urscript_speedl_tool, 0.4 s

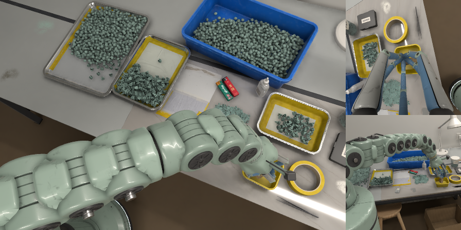R 215 733 131, 46 89 -3, -89 46 5, 2, tips 0 -7 193, 3 -1 193, 4 5 191, -4 6 191, -3 -1 193. Camera 808, -8 92 38, 100 8 0

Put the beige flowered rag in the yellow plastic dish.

speedl(in_tool([0.000, 0.037, 0.080, -0.02, 0.01, 0.03]), a=5)
rq_move(184)
set_thumb([0.000, 0.000, 0.000])
set_index([0.000, 0.000, 0.000])
set_middle([0.000, 0.000, 0.000])
set_ring([0.000, 0.000, 0.000])
set_little([0.000, 0.000, 0.000])
